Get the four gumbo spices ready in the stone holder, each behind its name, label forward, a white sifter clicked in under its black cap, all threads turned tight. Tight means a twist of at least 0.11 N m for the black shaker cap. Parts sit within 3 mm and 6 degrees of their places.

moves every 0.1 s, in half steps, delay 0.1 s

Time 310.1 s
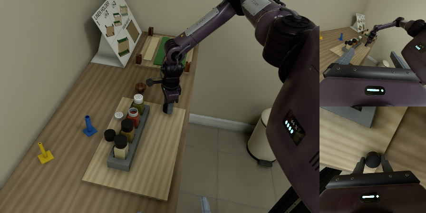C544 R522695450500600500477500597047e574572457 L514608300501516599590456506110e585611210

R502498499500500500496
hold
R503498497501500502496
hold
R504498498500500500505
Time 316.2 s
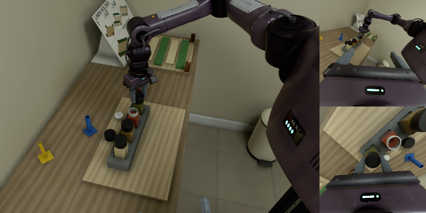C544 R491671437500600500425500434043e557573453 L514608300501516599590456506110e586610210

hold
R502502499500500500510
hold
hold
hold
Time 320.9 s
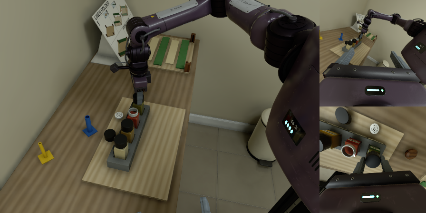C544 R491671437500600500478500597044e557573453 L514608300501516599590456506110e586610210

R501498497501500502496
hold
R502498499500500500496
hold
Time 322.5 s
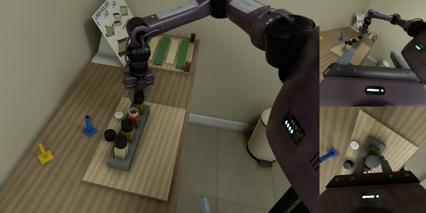C544 R490671437500600500597500525043e557574453 L514608300501516599590456506110e586610210

R502500499500614500500
R502500499500614500500
R502500499500612500500
R502500499500614500500
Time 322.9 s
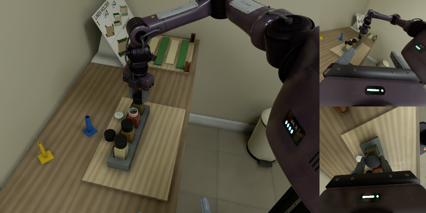C544 R490671437500600500582500442043e557575453 L514608300501516599590456506110e586610210

R504500498500614500500e496498500
R504500498500614500500
R502500499500614500500
R504500498500614500500
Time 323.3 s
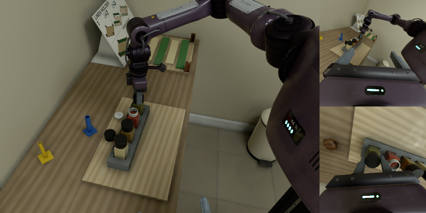C544 R490671437500600500509500400043e557574453 L514608300501516599590456506110e586610210

R504500498500608500500
R504500498500588500500
R504500498500564500500
R502500499500536500500
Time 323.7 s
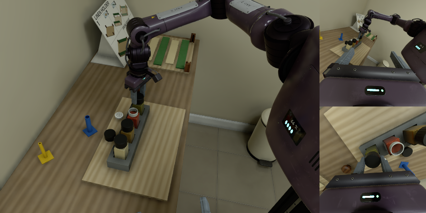C544 R491671437500600500441500419044e557575453 L514608300501516599590456506110e586610210

hold
R502498499
hold
R502498499500502500510
hold
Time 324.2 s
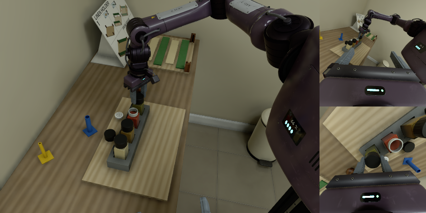C544 R491671437500600500434500425043e557575453 L514608300501516599590456506110e586610210

hold
hold
hold
hold
R499494498
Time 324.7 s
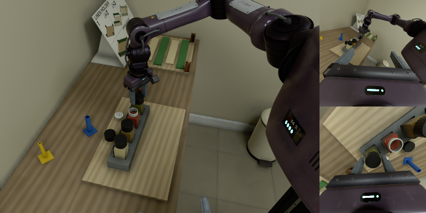C544 R491671437500600500433500425053e557575453 L514608300501516599590456506110e586610210

R493470499501488502500
R481448502501474502500
R459458505500462500500e464500487
R434486505500452500500
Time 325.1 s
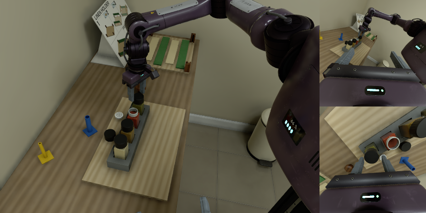C544 R488666437499600500441500419053e557574453 L514608300501516599590456506110e586610210

R431524502500448500500
R444556496502448499500
R459574492502448499500
R474578490501450502500
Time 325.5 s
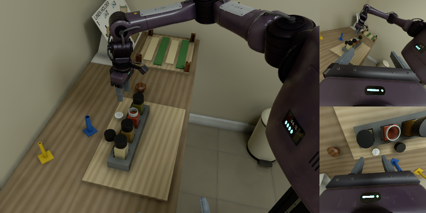C544 R474670438500600500475500403053e544578447 L513608300501516599590456506110e586610210

R490568491501460502500
R499554494501472502500
R502532495501486502500
R503514497
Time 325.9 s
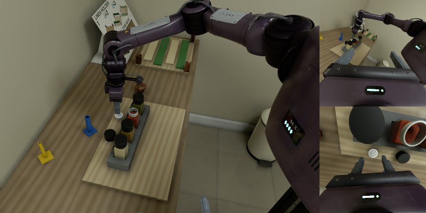C544 R470685436500600500505500400053e537584441 L514608300501516599590456506110e586610210

hold
hold
hold
R504516498
R504534498
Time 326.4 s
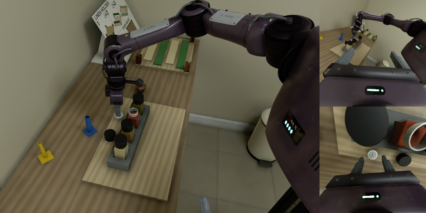C544 R470687436500600500507500400053e537585440 L514608300501516599590456506110e586610210

R504536498
R502526499
R504514498
R502504499
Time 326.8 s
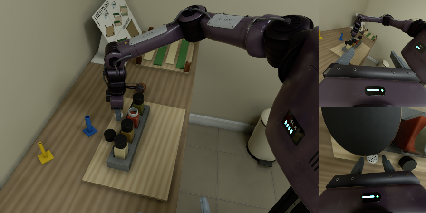C544 R470694436500600500507500400053e535588438 L513608300501516599590456506110e586610210

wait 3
R502498499500500500460
R502498499500500500460
R504498498500500500460
hold
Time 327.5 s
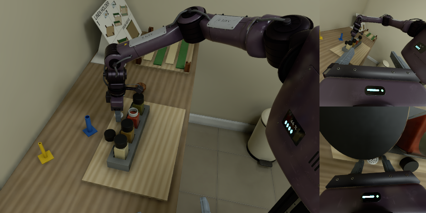C544 R470695436500600500507500400053e535589438 L514608300501516599590456506110e586610210

R502498499500500500460
R502498499500500500490
R504480498500490500490
R504448498500472500490
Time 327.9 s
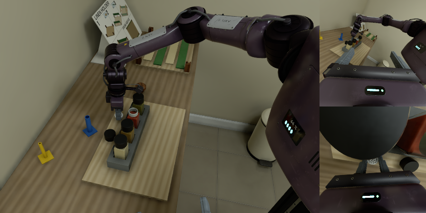C544 R470695436500600500507500400033e535589438 L514608300501516599590456506110e586610210

R507420495500452500500e511456521
R510408489500434500500
R518406481500426500500
R527412471500424500500
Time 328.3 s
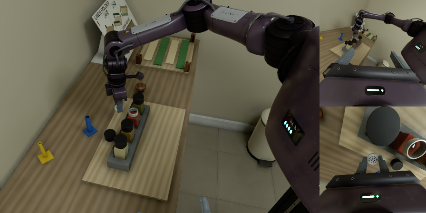C544 R471680435499600500541500409033e539581443 L514608300501516599590456506110e586610210

R538428457500424500500
R552448444501424497500
R558468444501434497500
R554486453500452500500
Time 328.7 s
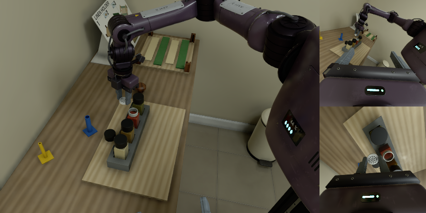C544 R479665426500600500584500446033e546574448 L514608300501516599590456506110e586610210

R538498466500472500500
R519502483499488498500
R507502495
hold
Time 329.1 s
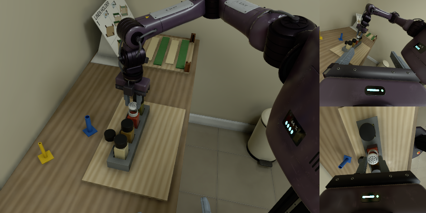C544 R487663419500600500595500469033e550574450 L514608300501516599590456506110e586610210

hold
hold
R504510498
R502524499
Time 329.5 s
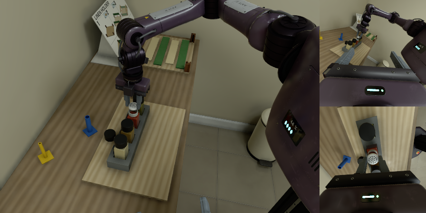C544 R487664419500600500595500469033e550574450 L514608300501516599590456506110e586610210

R502524499
R502518499501500502500
R502516499
R504516500
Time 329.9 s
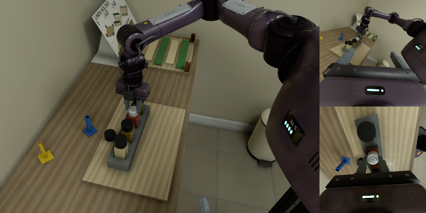C544 R487669419500600500595500469033e549575450 L514608300501516599590456506110e586610210

R504516500
R504514500
R503498501
R504484500
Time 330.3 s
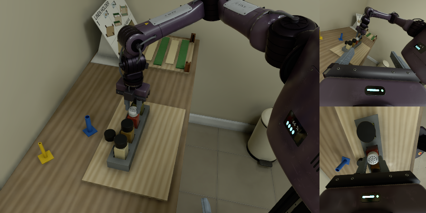C544 R487669419499600501595501469033e549575450 L514608300501516599590456506110e585610210

R504482498
R504486498
hold
hold
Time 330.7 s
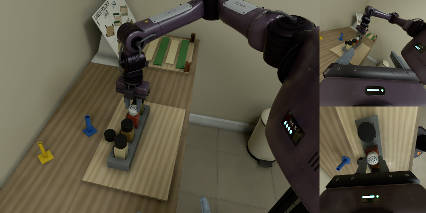C544 R487667419500600500595500469033e549575450 L514608300501516599590456506110e586611210

hold
R502506499
R502514499
hold
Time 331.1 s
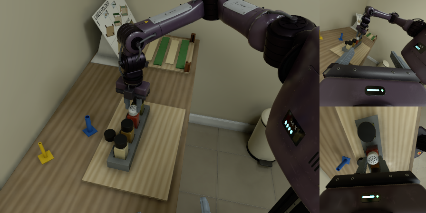C544 R487668419500600500595500469033e549575450 L514608300501516599590456506110e586610210

hold
hold
R504498498500500500522
hold
hold
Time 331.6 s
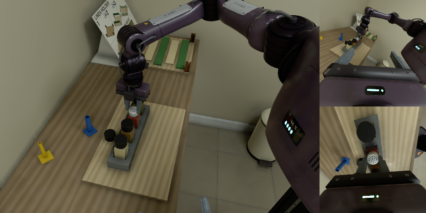C544 R487669419500600500595500469033e549575450 L514608300501516599590456506110e586610210

hold
hold
hold
R499494498500496500500
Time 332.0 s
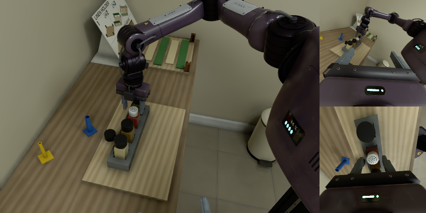C544 R487669419500600500595500469055e549575450 L514608300501516599590456506110e586610210

R489474490500476500500e487488495
R479456481500454500500
R463462470500434500500
R451482463500420500500
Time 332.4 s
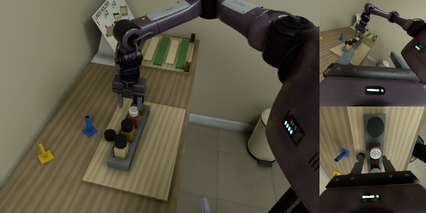C544 R483663416500600500600500493055e547573449 L514608300501516599590456506110e586611210

R444510468500414500500
R446532476500412500500
R453546481501412502500
R463554486501414502500
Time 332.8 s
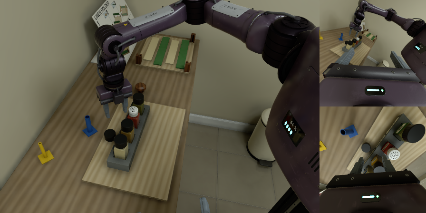C544 R471667410500600500584500555055e535575441 L513608300501516599590456506110e586611210

R474562490501414502500
R484566494501416502500
R492562497501430502500e476514471
R497550499499452503500
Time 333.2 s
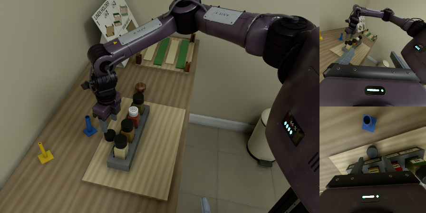C544 R465681408500600500534500594055e528579434 L514608300501516599590456506110e586611210

R500530500498474501500
R504512498500490500500
R502500499
hold
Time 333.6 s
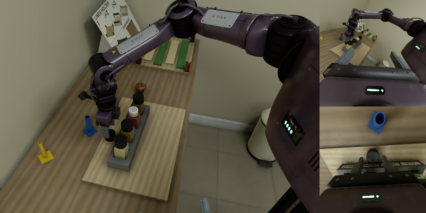C544 R465687407500600500517500599055e525581431 L514608300501516599590456506110e586610210

hold
R503516501
R503534501
R504536498
R501526497
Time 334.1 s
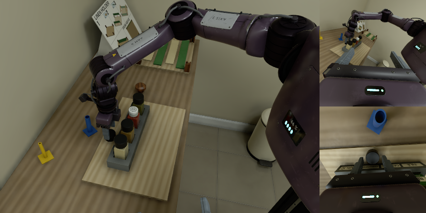C544 R465691408500600500518500598055e525583429 L514608300501516599590456506110e586610210

R503514501
R502504499
hold
hold
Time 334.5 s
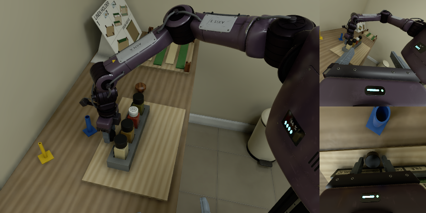C544 R465695408500600500518500598055e524585428 L514608300501516599590456506110e586610210

hold
R503498501500500500496
hold
R502498499500500500496
hold
R504498498500500500496
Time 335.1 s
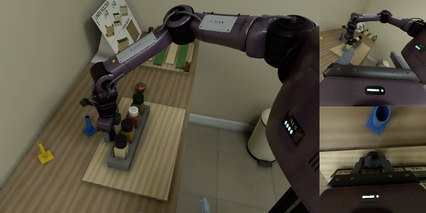C544 R465695408500600500518500598051e524585428 L514608300501516599590456506110e586610210

hold
R503498501500500500496
hold
R502498499501500502496
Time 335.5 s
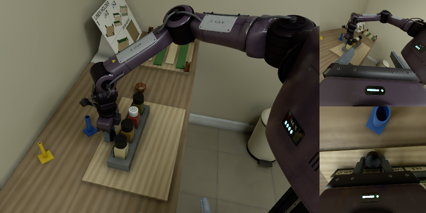C544 R465695408500600500518500598047e524585428 L514608300501516599590456506110e586610210

hold
R502498499500500500496
hold
R504498498500500500496
